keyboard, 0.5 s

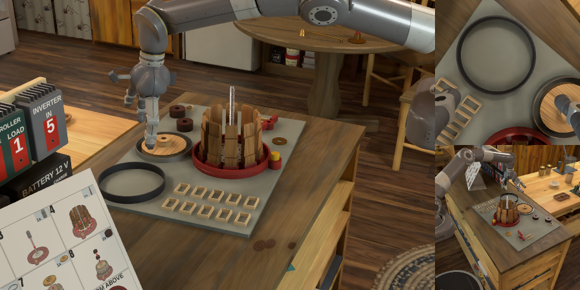R -182 639 1317, -13 99 -1, -27 -2 96, 122, tips 0 -73 177, 30 124 157, 0 72 179, -30 116 164. Base. Camera 806, 0 46 89, 100 -1 0

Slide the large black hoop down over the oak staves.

> a33 f65 s30 k1 q3 j1 z31 thumb 0 -7 0 middle 0 8 0 ring 0 3 -2
